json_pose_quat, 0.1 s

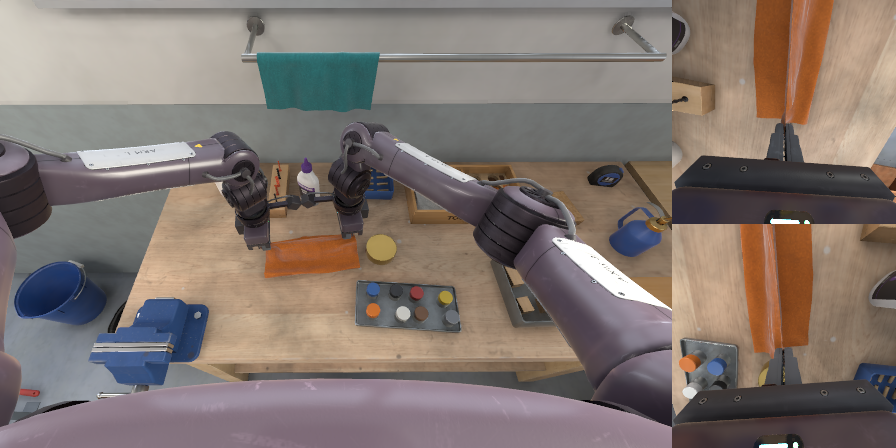R 534 -26 89, 1 0 -100, 99 17 1, 2. L 501 173 88, 0 0 -100, -99 -13 0, 2. Base. Head 0 56. Camera 129 1 738, 55 0 -83, 0 -100 0
{"right": {"position": [0.534, -0.026, 0.089], "rotation": [0.003, 0.643, 0.766, 0.002], "gripper": 0.002}, "left": {"position": [0.501, 0.173, 0.088], "rotation": [0.001, 0.752, -0.659, 0.000], "gripper": 0.002}, "base": [0.000, 0.000, 0.000], "head": [-0.001, 0.978]}

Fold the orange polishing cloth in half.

{"right": {"position": [0.521, -0.029, 0.095], "rotation": [0.001, 0.646, 0.763, 0.000], "gripper": 0.003}, "left": {"position": [0.488, 0.172, 0.094], "gripper": 0.003}}
